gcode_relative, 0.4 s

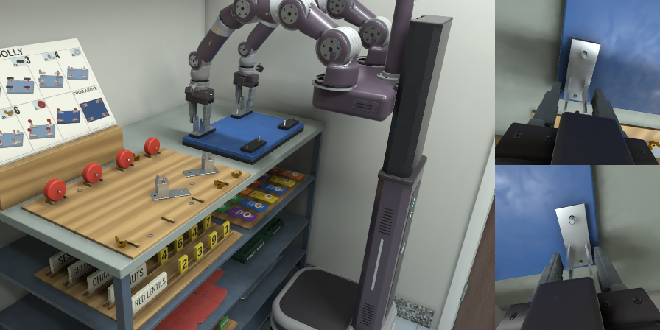R 559 -158 85, 1 0 -100, 100 0 1, 51. L 562 162 88, 0 0 -100, -100 0 0, 51. Base. Camera -357 1439 634, 44 -80 -42, -86 -50 5

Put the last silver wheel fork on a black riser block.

T1 G91 G1 X-24.4 Y31.8 Z46.5 A0.0 B-0.1 C-13.0 S53.6
T2 G91 G1 X-38.0 Y-20.7 Z44.5 A0.0 B-0.2 C-23.3 S54.5
